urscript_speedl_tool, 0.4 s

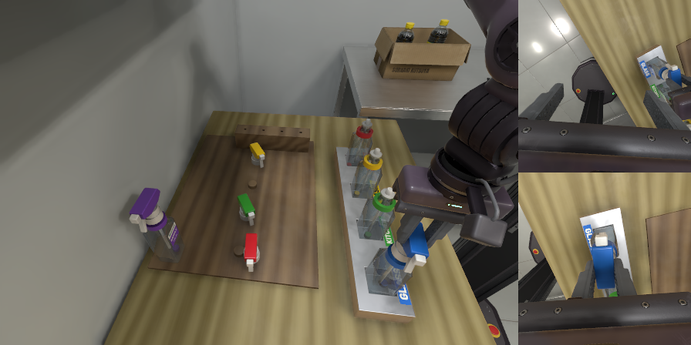R 233 352 211, 0 100 0, -96 0 27, 24. L 363 176 52, 0 100 0, -74 0 67, 110. Base. Camera 562, -1 70 71, 100 2 0

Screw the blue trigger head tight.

speedl(in_tool([-0.001, 0.001, 0.000, 0.00, 0.00, 1.78]), a=5) # right
rq_move(255) # right
speedl(in_tool([0.000, 0.000, 0.000, 0.00, 0.00, 0.00]), a=5) # left
rq_move(0) # left
set_base([0.000, 0.000, 0.000])
